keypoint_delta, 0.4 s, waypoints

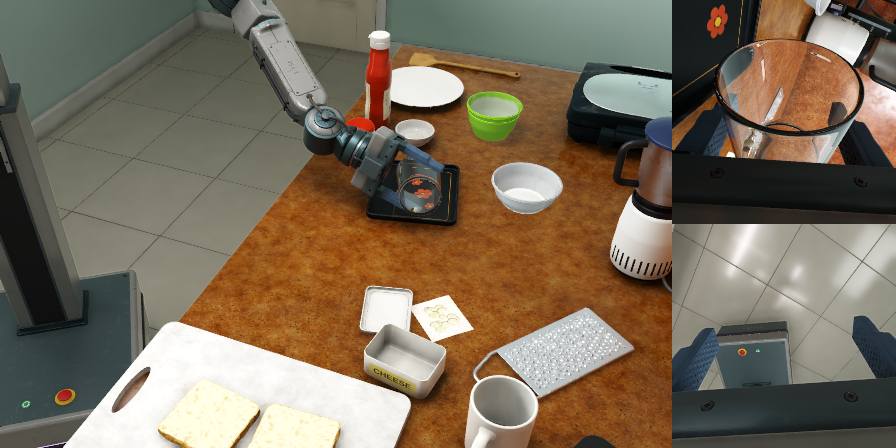R -818 570 509, 0 100 0, -97 0 -24, 110. L 149 721 1015, 85 31 -42, 39 -92 11, 78. Camera 793, -1 62 79, 100 1 0

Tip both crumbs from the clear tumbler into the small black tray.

R499500500501500500501500500 L502501507500512511500485488
